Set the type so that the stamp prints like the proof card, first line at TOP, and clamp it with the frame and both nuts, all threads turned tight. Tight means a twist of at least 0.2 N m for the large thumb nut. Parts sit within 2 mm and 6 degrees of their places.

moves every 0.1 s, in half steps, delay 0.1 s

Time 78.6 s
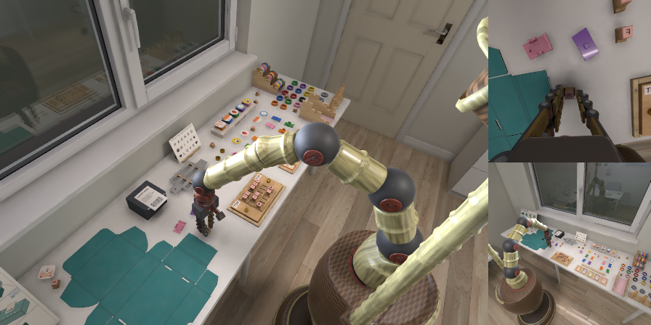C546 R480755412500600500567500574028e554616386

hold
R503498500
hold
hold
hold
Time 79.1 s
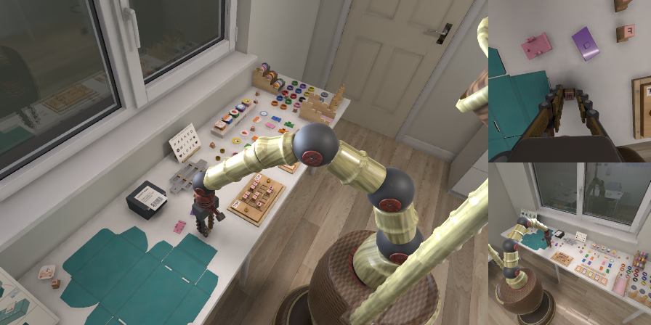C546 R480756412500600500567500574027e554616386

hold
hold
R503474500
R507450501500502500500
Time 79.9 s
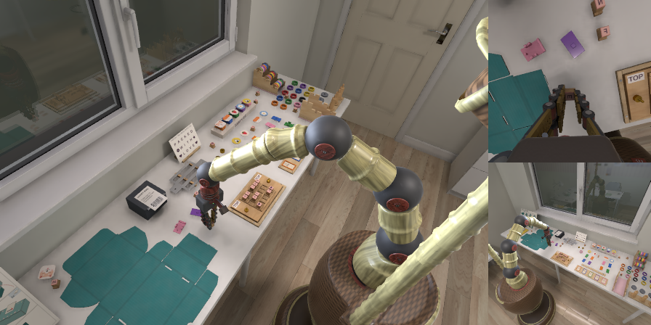C546 R487743416499600500579501561018e565605387

R614486569500578497500
R614492569500580497500
R616492567501582499500
R617494568501582499500
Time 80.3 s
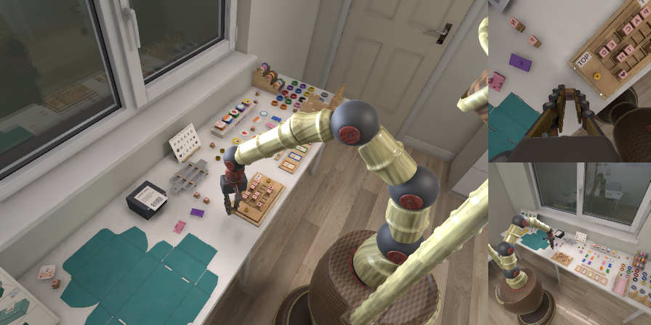C546 R507740428499600499599501517018e575600390

R617498568501580499500
R609504566500576497500
R584516551501558496500
R554524533503538497500
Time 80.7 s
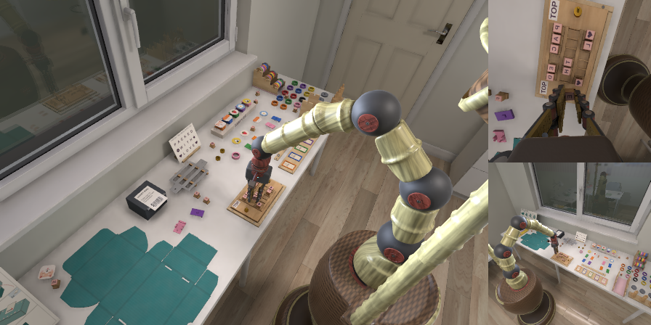C546 R533740443499600499590501456018e589596397

R526518514503518497500
hold
R503496500500500500500
hold
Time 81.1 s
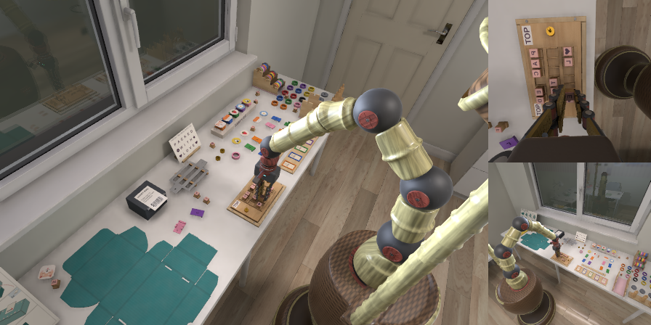C546 R537744446500600500584500446018e589597398

hold
R501512501
R500524500
R501530499
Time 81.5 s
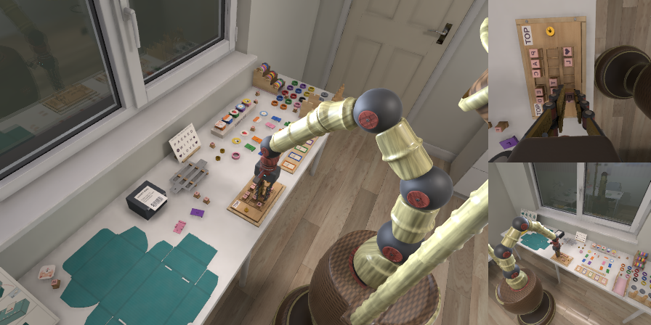C546 R537744446500600500584500446018e589598398

R501524499
R504520499
R503516500
R503510500
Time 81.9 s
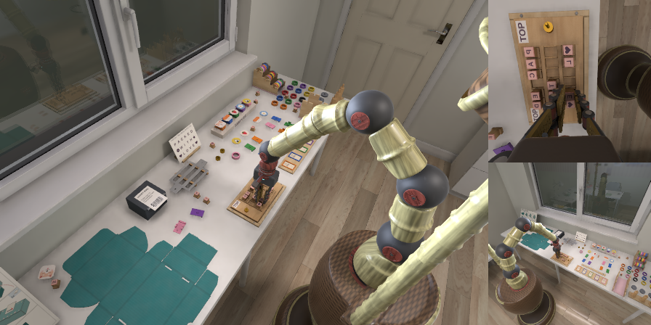C546 R537750446500600500584500446018e586601401

hold
hold
hold
R503498500501500501510
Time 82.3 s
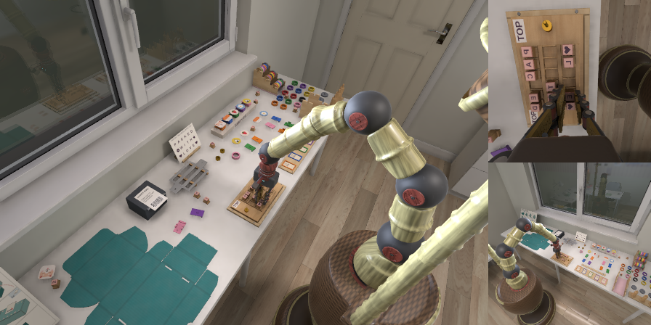C546 R537752446500600500584500446018e585601401

R503498500500500500505
R503498500500500500500
hold
hold
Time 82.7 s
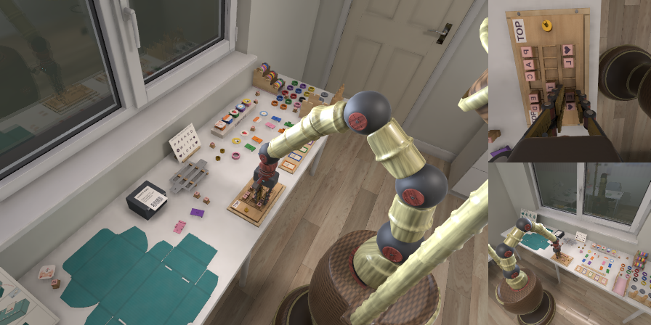C546 R537752446500600500584500446024e585601401

R501494499
R501488499
R503470500
R503450500
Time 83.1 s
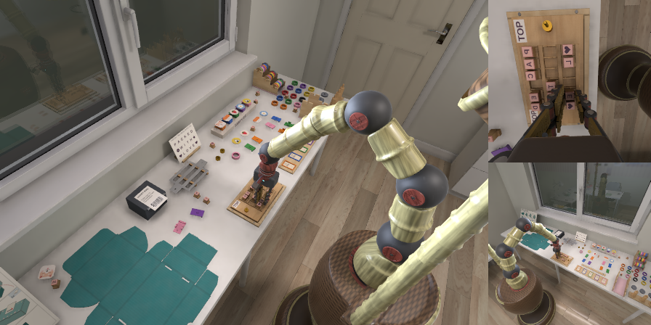C546 R537750446500600500584500446023e586600400

R503438500
R500438500
R503460500
hold
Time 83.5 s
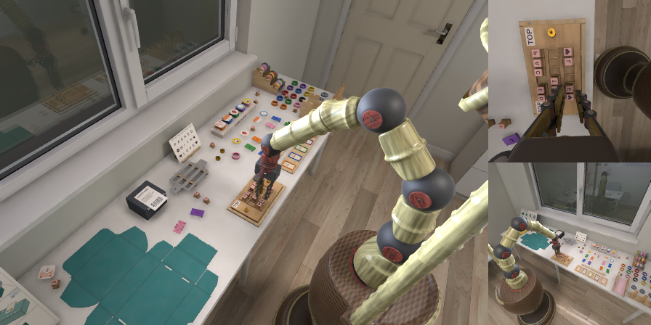C546 R537739446500600500584500446023e591595396

R503498500
hold
hold
B502506500
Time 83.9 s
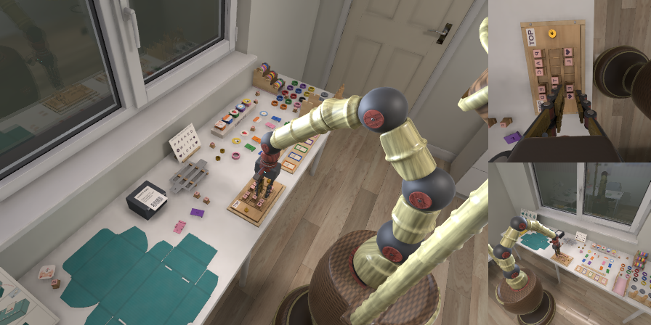C546 R537739446500600500584500446023e591595396

B504516500
B507528500
B510539500
B514549501
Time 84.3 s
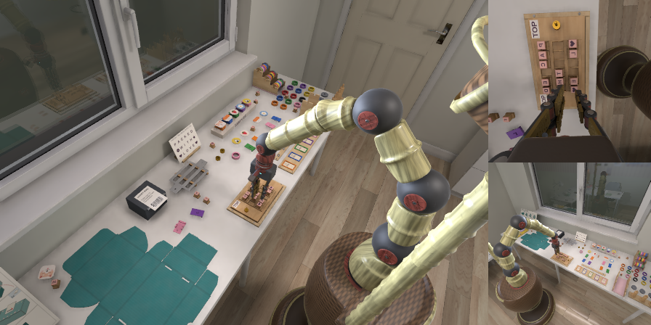C546 R528739442500600500584500446023e581595392

B516556501
B517562501
B517566500
B518567500
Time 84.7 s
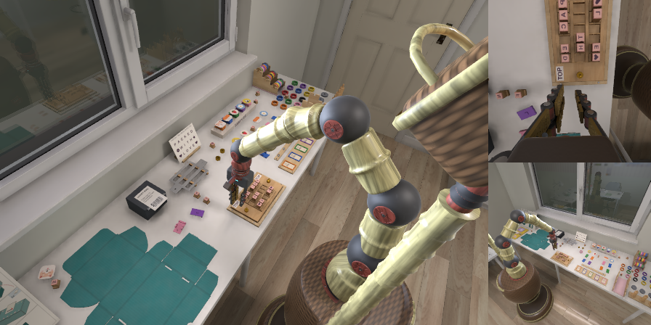C546 R507739433500600500584500446023e564595385

B518566501
B517563501
B515558500
B513550500
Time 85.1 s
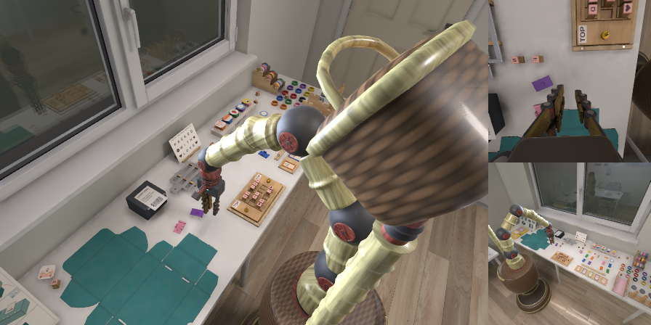C546 R482739422500600500584500446023e539595373

B511540501
B508530501
B505518500
hold
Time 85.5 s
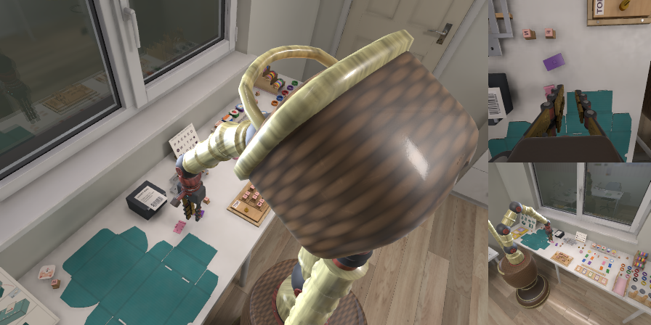C546 R466739415500600500584500446023e521595365

hold
hold
hold
hold
